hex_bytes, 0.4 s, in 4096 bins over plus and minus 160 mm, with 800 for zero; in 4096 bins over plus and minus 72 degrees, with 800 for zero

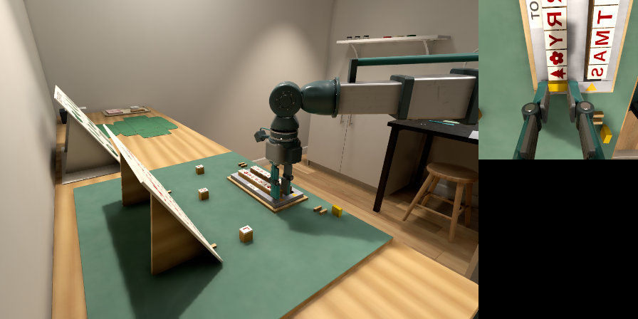R 102 314 561, 0 100 0, 83 0 55, 21. Base. Camera 370, 0 38 93, 100 1 0

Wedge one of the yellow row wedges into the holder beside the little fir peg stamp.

80380684F800800800AA7800800800
